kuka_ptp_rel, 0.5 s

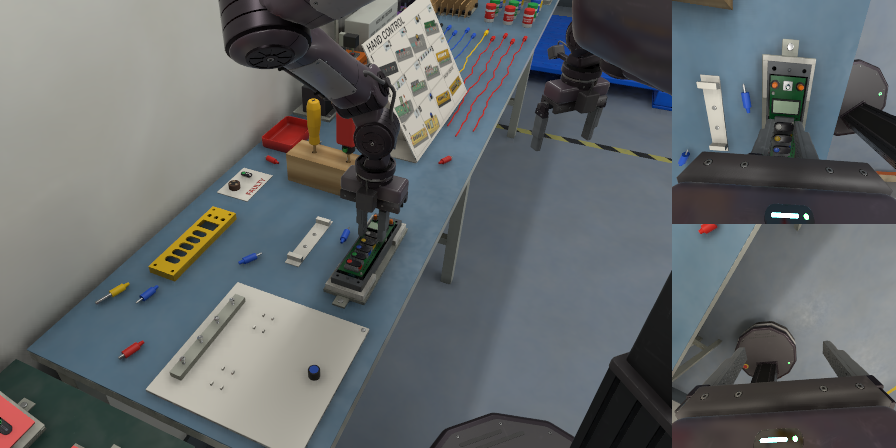R joints -9 0 -5 102 -6 -93 11, 403 -186 935, 0 0 -100, 0 -100 0, 110. L joints 50 45 -99 86 -49 -25 79, 371 232 838, 0 1 -100, -71 -71 0, 28. Torso joints 943. Base. Camera -353 550 1493, 74 -25 -63, -33 -94 -1

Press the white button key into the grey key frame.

R: PTP_REL {A1 0.08, A2 -0.01, A3 0.00, A4 -0.08, A5 0.00, A6 -0.03, A7 0.00}
L: PTP_REL {A1 -0.32, A2 -0.54, A3 -0.08, A4 -0.94, A5 0.46, A6 0.18, A7 -0.39}
L: GRIP(0.5)
